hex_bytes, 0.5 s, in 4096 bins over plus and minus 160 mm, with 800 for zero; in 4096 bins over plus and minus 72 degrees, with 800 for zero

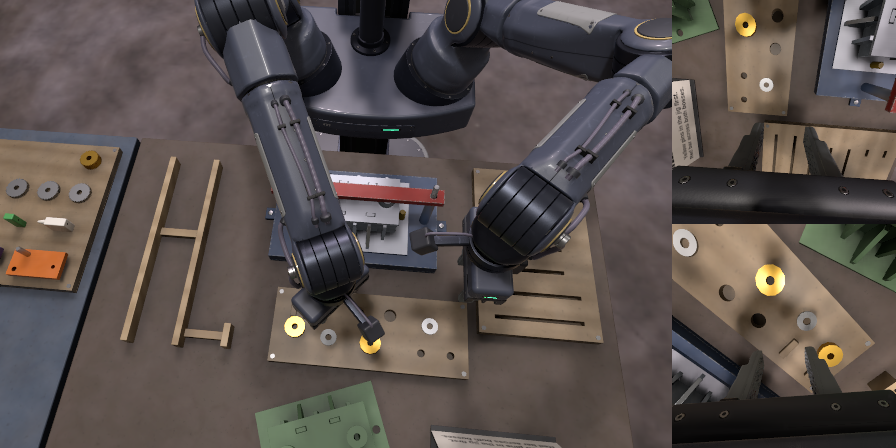R -17 730 179, 0 100 0, -73 0 -69, 45. L 178 631 193, 0 100 0, 9 0 100, 44. Base. Camera 801, -1 91 40, 100 2 0

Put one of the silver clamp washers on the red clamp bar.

8FF9798F68057F78D99798008008008008008009A7800800800
